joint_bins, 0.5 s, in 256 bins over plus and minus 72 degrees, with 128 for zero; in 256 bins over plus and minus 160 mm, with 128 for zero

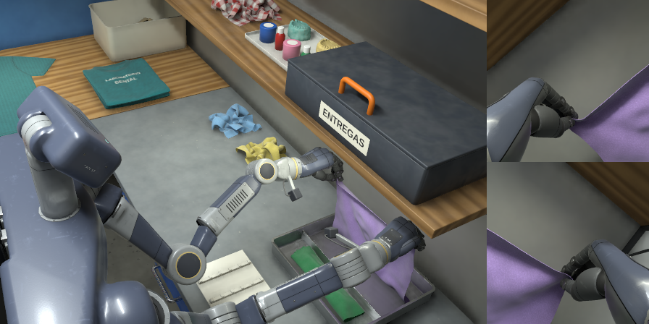R joints -21 51 31 69 13 -38 -35, 769 -124 234, 70 14 -70, 69 14 71, 0, tips 14 43 123, 22 52 126, 2 47 126, -12 47 122, -28 48 109. L joints -34 55 52 75 1 -36 -41, 753 138 234, 71 -6 -70, -70 5 -71, 0, tips 13 -44 124, 22 -47 125, 5 -50 127, -13 -46 122, -28 -49 109. Torso joints 549. Base. Camera 6 -708 1126, 37 70 -62, 90 -44 4

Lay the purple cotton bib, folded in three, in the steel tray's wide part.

125 117 128 138 133 129 128 0 128 128 128 128 128 128 128 128 128 128 128 128 128 128 128 123 117 129 137 134 129 129 1 128 128 128 128 128 128 128 128 128 128 128 128 128 128 128 128 128 128 128
